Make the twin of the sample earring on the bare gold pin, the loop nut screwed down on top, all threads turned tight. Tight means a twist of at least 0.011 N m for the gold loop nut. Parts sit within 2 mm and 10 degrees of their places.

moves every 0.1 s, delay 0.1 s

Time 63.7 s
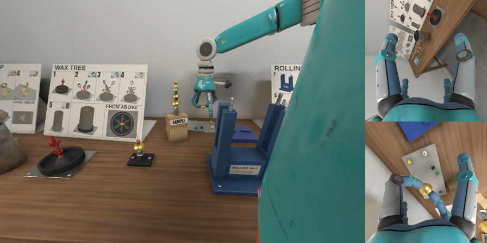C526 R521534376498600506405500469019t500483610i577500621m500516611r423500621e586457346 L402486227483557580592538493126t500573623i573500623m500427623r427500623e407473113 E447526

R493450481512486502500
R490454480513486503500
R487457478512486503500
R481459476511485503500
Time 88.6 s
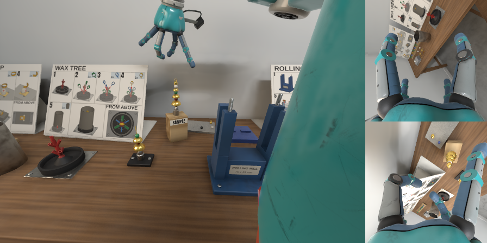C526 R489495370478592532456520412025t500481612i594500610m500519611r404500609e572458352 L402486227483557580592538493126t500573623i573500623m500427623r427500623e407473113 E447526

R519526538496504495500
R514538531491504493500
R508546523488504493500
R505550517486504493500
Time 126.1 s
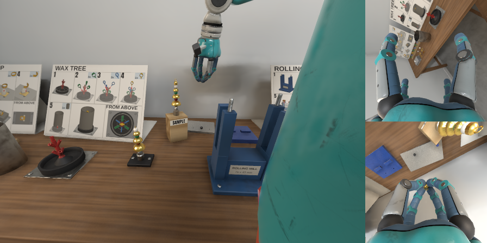C526 R515508369488595530470468590007t500489622i510500623m500510623r490500623e591445339 L402486227483557580592538493126t500573623i573500623m500427623r427500623e407473113 E447526

R471471469504485501500
R469477467498485498500
R467484467493485496500e467526526
R466492469490485495500
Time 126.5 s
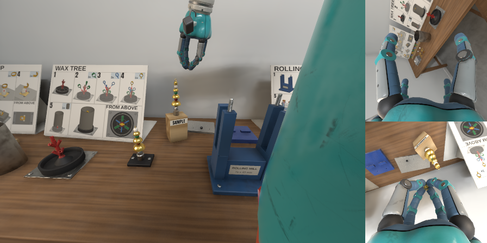C526 R501498355484595526450469581007t500489622i510500623m500510623r490500623e582452347 L402486227483557580592538493126t500573623i573500623m500427623r427500623e407473113 E447526

R466499469490486493500
R465508470490487492500
R464515472490487492500
R465522473491487492500
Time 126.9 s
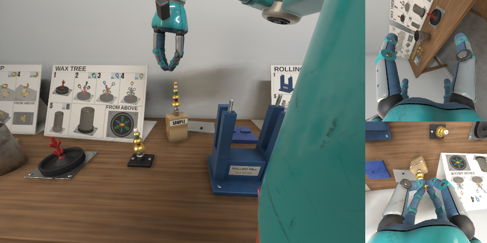C526 R486502342491599509432487572007t500489622i510500623m500510623r490500623e560465355 L401487227483557580592538493126t500573623i573500623m500427623r427500623e408473113 E447526

R466527472492487493500
R469531473495488495500
R473533476497490496500
R479532481498492498500i489499494m500491496r511499494
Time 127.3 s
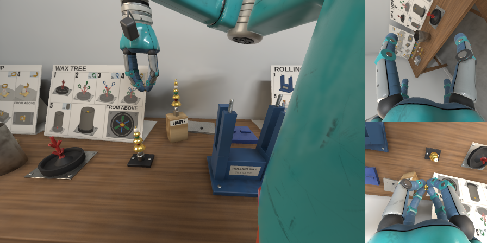C526 R473515331500600500420500559007t500489622i510500623m500510623r490500623e541475355 L402487227483557580592538493126t500573623i573500623m500427623r427500623e408473113 E447526

R485529485499493500500
R492523491500495501500
R496518495
R499510498500499500500
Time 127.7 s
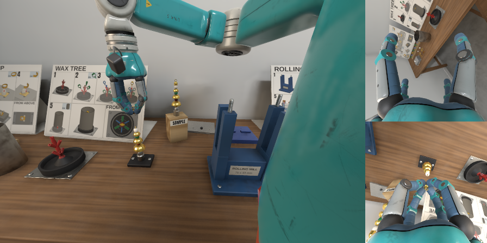C526 R468526326500600500415500553007t500489622i510500623m500510623r490500623e536481354 L402487227483557580592538493126t500573623i573500623m500427623r427500623e408473113 E447526

R500505499500499500500
hold
hold
hold
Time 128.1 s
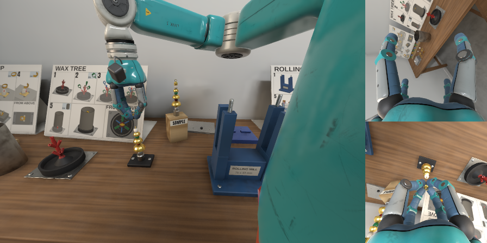C526 R468527326500600500415500553007t500489622i510500623m500510623r490500623e536482354 L402487227483557580592538493126t500573623i573500623m500427623r427500623e408473113 E447526

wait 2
Rt500505498i489499494m500490495r511499494
Ri489499494r511499494
Ri489499494r511499494
Ri489499494m500491495r511499494
Ri489499494r511499494
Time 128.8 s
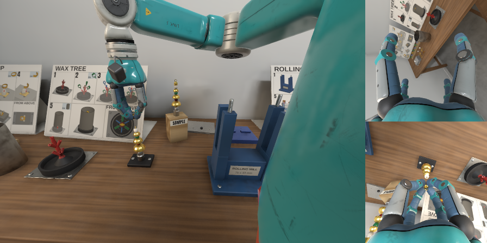C526 R468527326500600500415500553007t500489623i510500623m500510623r490500623e536482354 L402487227483557580592538493126t500573623i573500623m500427623r427500623e408473113 E447526

Ri489499494r511499494
R500501500500499500500t500506497i489499494r511499494
R500504499500497500500i489498494r511498494
R500505499500496500500i489498494r511498494
